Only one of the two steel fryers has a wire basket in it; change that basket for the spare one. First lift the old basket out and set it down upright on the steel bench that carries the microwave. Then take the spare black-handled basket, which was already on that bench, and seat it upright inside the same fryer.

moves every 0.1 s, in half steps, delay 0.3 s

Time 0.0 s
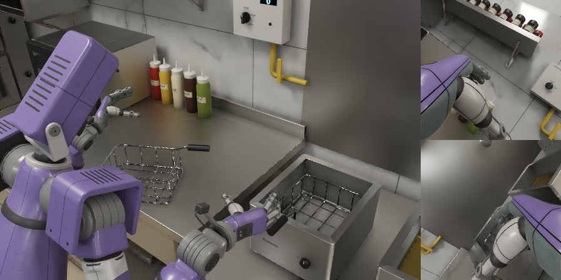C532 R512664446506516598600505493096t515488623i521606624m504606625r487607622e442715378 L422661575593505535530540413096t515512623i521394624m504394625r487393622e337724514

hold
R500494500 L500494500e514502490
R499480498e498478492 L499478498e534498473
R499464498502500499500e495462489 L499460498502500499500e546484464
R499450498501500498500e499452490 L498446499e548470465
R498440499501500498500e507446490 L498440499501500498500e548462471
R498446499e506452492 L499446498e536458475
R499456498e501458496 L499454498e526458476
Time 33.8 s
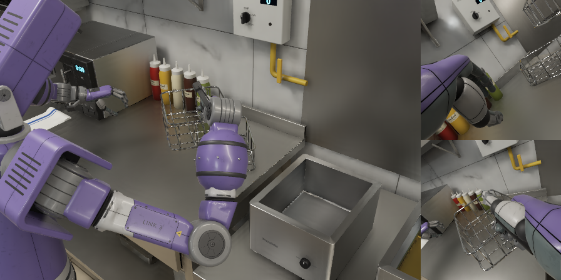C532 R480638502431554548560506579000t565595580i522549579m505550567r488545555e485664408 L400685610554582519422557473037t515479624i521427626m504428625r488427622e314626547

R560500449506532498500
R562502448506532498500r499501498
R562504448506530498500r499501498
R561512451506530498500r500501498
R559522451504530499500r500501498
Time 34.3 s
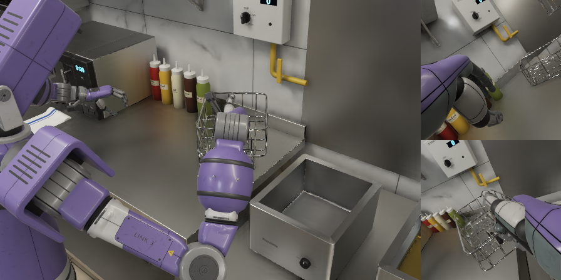C532 R498638489449554567581505558000t565595580i522549579m505550567r488544553e482664391 L400685610554582519422557473037t515479624i521427626m504428625r488427622e314626547

R557532452504530499500r500501498
R559542451506530498500r500501498
R557552452505530496500r500501498
R555558455503530497500r500501498
R551556460503528497500r500501498
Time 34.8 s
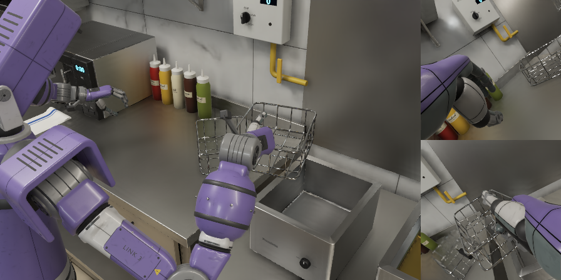C532 R515645476470552580594504533000t565595580i522549579m505550567r488543551e474669381 L400685610554582519422557473037t515479624i521427626m504428625r488427622e314626547

R542548467503524497500r500501498
R530534474503518497500r500501498
R518522484503510497500r500501498
R510510491503506497500r500501498
R503504497r500501498
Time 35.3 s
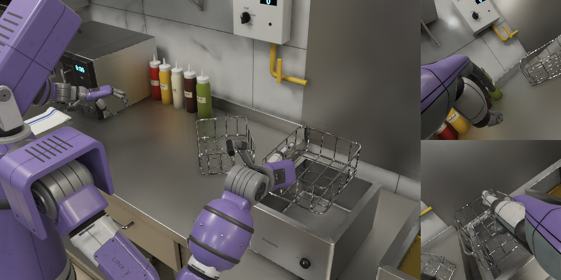C532 R528658466488552585599504511000t565595580i522549579m505550567r488543550e466677379 L400685610554582519422557473037t515479624i521427626m504428625r488427622e314626547

R500500500503500495500
R500498500502500493500r499502498
hold
hold
R498504501501498496500
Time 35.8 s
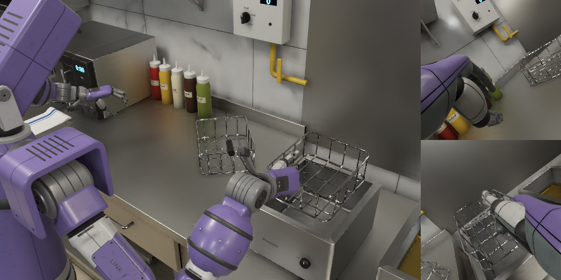C532 R530660465492551585600503507000t565595580i522549579m505550567r488542548e464679379 L400685610554582519422557473037t515479624i521427626m504428625r488427622e314626547

R499510502
R501522502501500496500
R502534499501500496500
R502546499
R500554500501500498500
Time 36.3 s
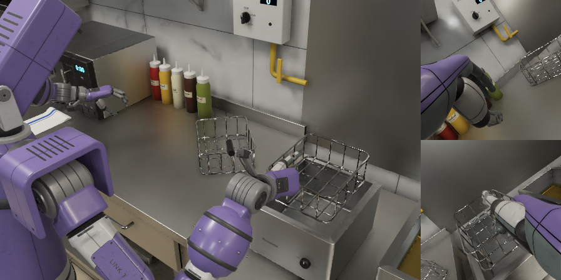C532 R530663465492553585600502508000t565595580i522549579m505550567r487542547e463679379 L400685610554582519422557473037t515479624i521427626m504428625r488427622e314626547

R500560500
R500562500
R499564498
R499564498
R498564501
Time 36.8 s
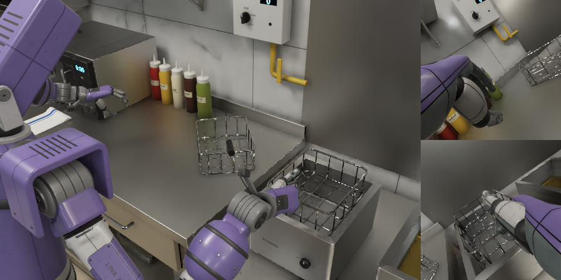C532 R530679465492553584600503508000t565595580i522549579m505550567r487542547e456684379 L400685610554582519422557473037t515479624i521427626m504428625r488427622e314626547

R498564501
R500556500
R499548498
R499534498
R498522501
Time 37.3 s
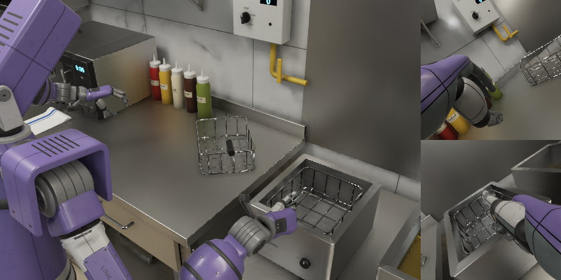C532 R530695465492553584600503508000t565595580i522549579m505550567r487542547e451688380 L400685610554582519422557473037t515479624i521427626m504428625r488427622e314626547

R498512501
R500506500
R500502500
hold
Rm500500497
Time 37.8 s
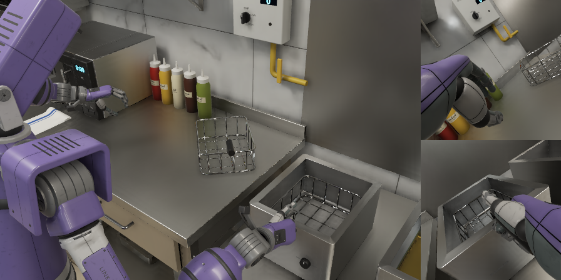C532 R530703465492553584600502508000t565595580i522549579m505550567r487542547e448689381 L400685610554582519422557473037t515479624i521427626m504428625r488427622e314626547

hold
R500498500
hold
hold
Rm501500497
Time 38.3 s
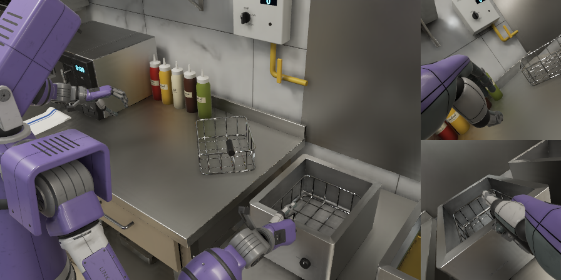C532 R530703465492553584600502508000t565595580i522549579m504549566r487542547e448689380 L400685610554582519422557473037t515479624i521427626m504428625r488427622e314626547

hold
hold
hold
hold
Ri500499495r500501498
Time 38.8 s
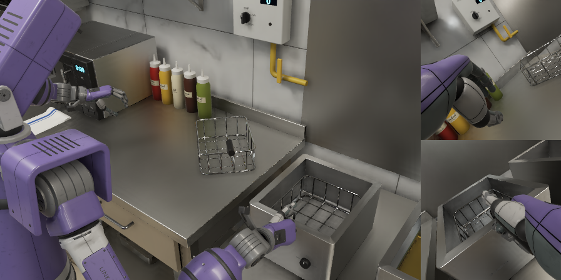C532 R530703465492553584600502508000t565595580i522549579m505549566r487542547e448689381 L400685610554582519422557473037t515479624i521427626m504428625r488427622e314626547

R500500500500500500500i500500496m500500499r500500501
Ri500503499m500501507r501501515
Ri500507503m500505517r501507531
Ri500506504r500511531
Ri501505503m501505511r500509518
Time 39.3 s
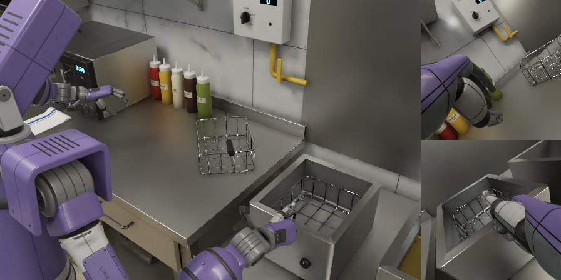C532 R530703465492554584600503508000t565595580i522549579m505549567r487541551e449689381 L400685610554582519422557473037t515479624i521427626m504428625r488427622e314626547

Ri501505502m501506509r501505507
Rm500507509r500502503
Rt499501499i500504500m500508508r500502502
Rm500510506
Ri500501498
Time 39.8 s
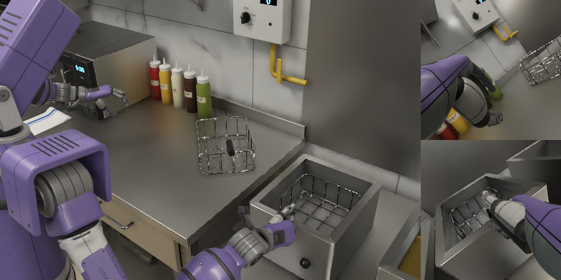C532 R530703464492554584600504507000t565595580i522555585m505552585r488551581e448690381 L400685610554582519422557474037t515479624i521427626m504428625r488427622e314626547

Rm500508503
Rm500507502
Ri500501500m500509504r500501501
R504498501i499509509m500517512r499509513
R497498490t500500501i499511511m501527517r499511514
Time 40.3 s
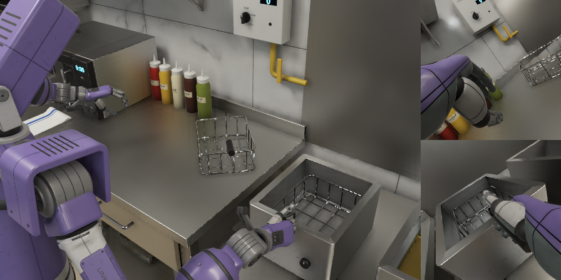C532 R529703464493554584600504506000t564596579i522557585m505557589r488553583e447690381 L400685610554582519422557474037t515479624i521427626m504428625r488427622e314626547

R492500488i499512509m501523514r500509510
R488504487i500510507m501516507r500505504
R491502490i501501503m501511504
R494502495t501499500i501497500m500505501
R497502497i501497499m499500499r500498498
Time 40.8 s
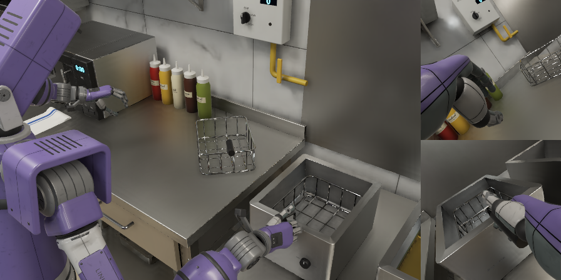C532 R528703461493554584600502507000t564596580i521571598m505582607r488564597e445689378 L400685610554582519422557473037t515479624i521427626m504428625r488427622e314626547

Ri501497498m499496498
R501502498t499500500i500497498m499495498r500498498
R503502495i500497498m500495498r500498498
R507498488i500497498m500495498r500498498
R512496478
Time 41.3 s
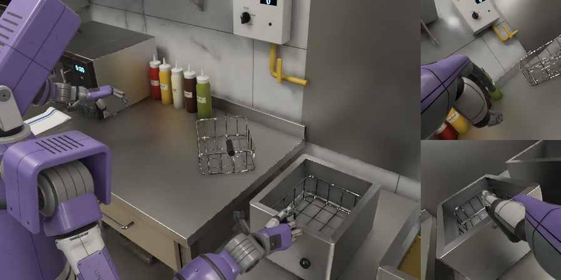C532 R527703460492554584600503508000t565595580i523568597m505584607r488563596e445689377 L400685610554582519422557473037t515479624i521427626m504428625r488427622e314626547

R518490468i500502502m500490498r500503504
R521482458i500503503m500491499
R521468450r500503503
R519452444
R519438442
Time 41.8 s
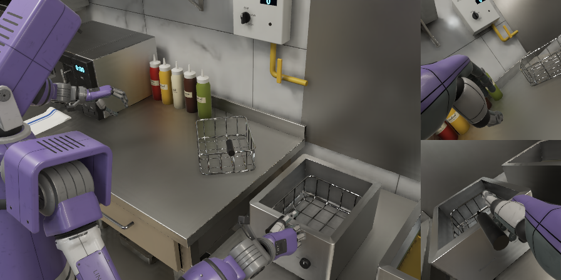C532 R531701453492553584600502508000t564595580i523567597m505572604r488563597e446686373 L400685610554582519422557473037t515479624i521427626m504428625r488427622e314626547

R515434444
R512444455
R509458468
R505478482
R502492493
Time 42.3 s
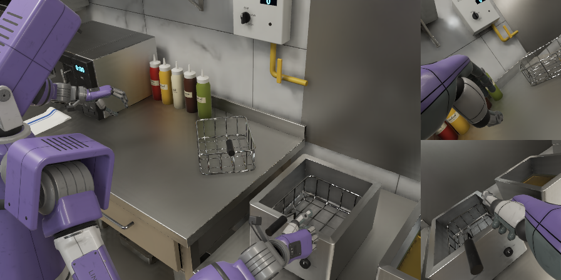C532 R535687440492553584600502508000t564595580i523568598m505570604r488565598e448680365 L400685610554582519422557473037t515479624i521427626m504428625r488427622e314626547

hold
hold
hold
hold
hold
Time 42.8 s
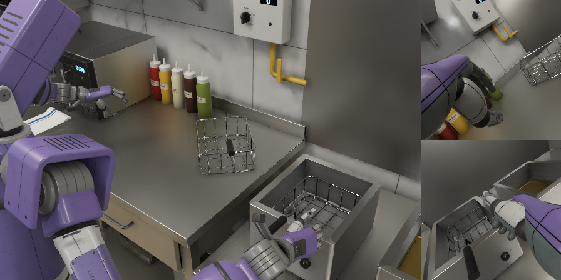C532 R536683436492553584600503508000t564595580i523568598m505570604r488565598e449677363 L400685610554582519422557473037t515479624i521427626m504428625r488427622e314626547

hold
hold
hold
hold
hold
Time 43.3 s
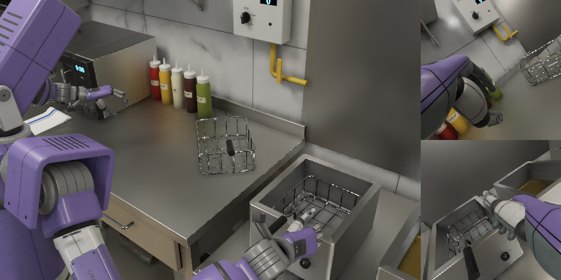C532 R536683436492553584600502508000t564595580i523568598m505570604r488565598e449677363 L400685610554582519422557473037t515479624i521427626m504428625r488427622e314626547

hold
hold
hold
hold
hold
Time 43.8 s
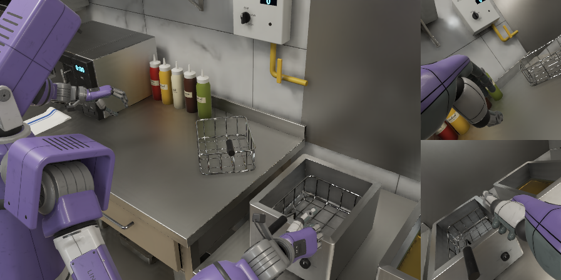C532 R536683436492553584600502508000t564595580i523568598m505570604r488565598e449677363 L400685610554582519422557473037t515479624i521427626m504428625r488427622e314626547

hold
hold
hold
hold
hold
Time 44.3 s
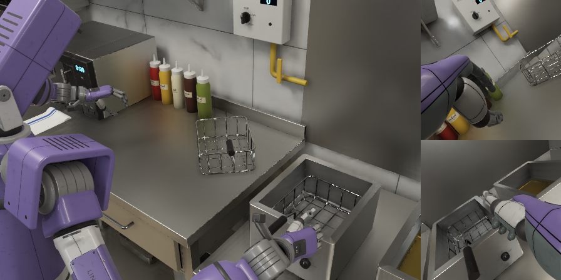C532 R536683436492553584600502508000t564595580i523568598m505570604r488565598e449677363 L400685610554582519422557473037t515479624i521427626m504428625r488427622e314626547

done
